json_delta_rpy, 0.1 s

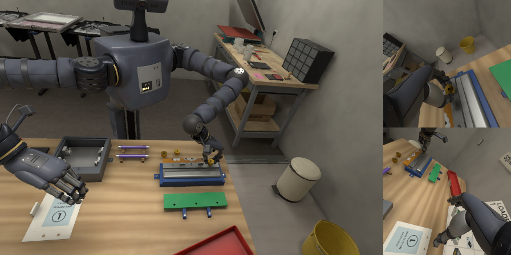R 329 -461 196, 0 0 -100, 80 60 0, 96, tips 15 -12 123, 21 106 124, 4 106 125, -13 107 122, -28 104 102. L 485 25 69, 1 0 -100, -48 -88 0, 19, tips 14 -29 124, 23 -65 125, 6 -63 124, -10 -43 56, -22 -42 51. Base. Camera 733 -496 670, -46 64 -61, 74 66 13

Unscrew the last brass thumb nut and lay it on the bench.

{"left": {"position": {"x": -0.2, "y": -0.4, "z": -0.1}, "rotation": {"roll": -0.4, "pitch": -0.1, "yaw": 9.7}, "grip": 0.05}}
